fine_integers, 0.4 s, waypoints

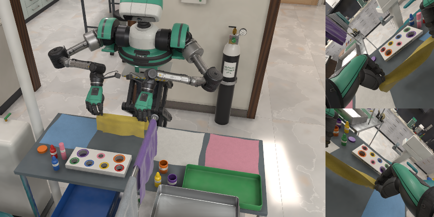R 501 -113 150, 0 4 -100, 100 8 0, 0, tips 15 35 123, 21 45 124, 5 42 123, -13 47 122, -28 49 109. L 501 89 149, 1 -3 -100, -100 9 -1, 0, tips 17 -34 123, 21 -46 124, 5 -43 123, -13 -47 122, -28 -49 109. Base. Camera 1694 427 1115, -79 -15 -59, -19 98 1
50056,-11311,14981,-21156,-22862,-391,0,1535,3461,12294,2087,4461,12365,493,4218,12273,-1284,4685,12158,-2770,4897,10897,50099,8851,14928,21136,-23115,427,0,1653,-3352,12308,2137,-4627,12431,458,-4287,12327,-1278,-4727,12197,-2764,-4899,10912,0,0,0

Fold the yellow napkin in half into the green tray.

50057,-11322,14984,-21159,-22865,-395,0,2123,7355,10099,1768,2408,11163,502,3482,11816,-1279,4759,12138,-2716,4961,10870,50098,8873,14927,21113,-23097,491,0,2139,-7364,10107,1727,-2284,11161,527,-3457,11796,-1275,-4804,12192,-2758,-4895,10912,373,2553,0
